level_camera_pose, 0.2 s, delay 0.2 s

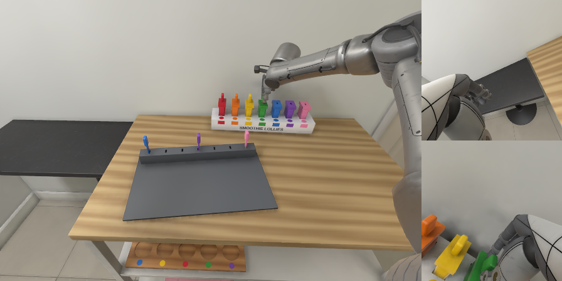R 232 410 789, -3 100 2, 9 -2 100, 10, tips 15 31 134, 17 67 136, 7 48 68, -11 47 60. L -493 222 285, 0 100 0, 31 0 -95, 104, tips 9 10 133, 25 -112 135, 7 -113 135, -11 -113 131. Base. Head -18 39. Camera 1349, 0 63 77, 100 0 0
R558602447497600502509498600010t500500500i500500500m500500500r500500500 L377555321500600500531500405104t500500500i500500500m500500500r500500500 B500500500 E500500

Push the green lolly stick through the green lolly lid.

R558602447497600502509498600021t499491500i500510500m500499505r500498505 E501500
